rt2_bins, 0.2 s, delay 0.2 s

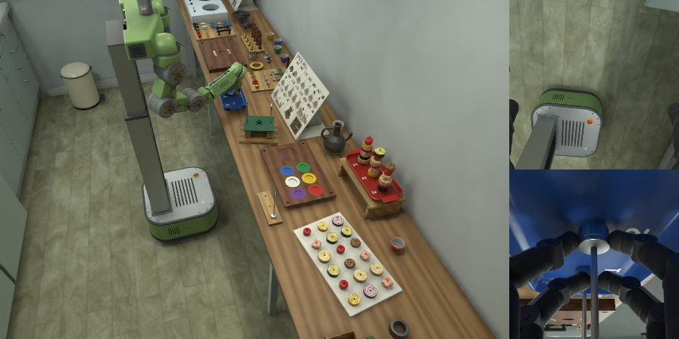R 419 127 884, -5 56 -83, -100 -8 0, 21, tips 18 -18 146, 18 18 146, -18 10 144, -18 -10 144. L 95 750 933, 0 0 -100, 100 10 0, 126, tips 18 74 147, 18 -74 147, -18 -74 147, -18 74 147. Base. Camera 4 -1731 2141, 20 67 -71, 96 -29 0

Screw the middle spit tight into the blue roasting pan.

0 131 126 128 129 128 45 243 128 129 127 128 127 128 128 127 128 128 130 127 128 128 128 128 128 128 0 128 128 128 128 128 128 128 128 128 128 128 128 128 128 128
